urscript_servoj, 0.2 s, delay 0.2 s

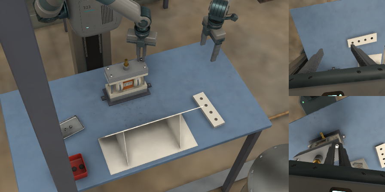R joints 146 -7 -126 106 -30 51 101, 436 103 1078, 0 0 -100, 52 85 0, 12. L joints 116 62 -94 104 107 -105 -48, 538 399 1119, 0 0 -100, 100 -3 0, 98. Torso joints 671. Base. Camera 1532 -394 2420, -53 26 -81, 39 92 3
servoj([2.5508, -0.1255, -2.2041, 1.8471, -0.5150, 0.8922, 1.7704]) # right
rq_move(231) # right
servoj([2.0166, 1.0736, -1.6393, 1.8181, 1.8618, -1.8288, -0.8293]) # left
rq_move(60) # left
set_torso([0.671])
set_base([0.000, 0.000, 0.0000])

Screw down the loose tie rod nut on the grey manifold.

servoj([2.6081, -0.1734, -2.2616, 1.8413, -0.4100, 0.8659, 1.9932]) # right
rq_move(243) # right
servoj([2.0169, 1.0726, -1.6391, 1.8179, 1.8618, -1.8289, -0.8285]) # left
set_base([0.000, 0.000, -0.0003])
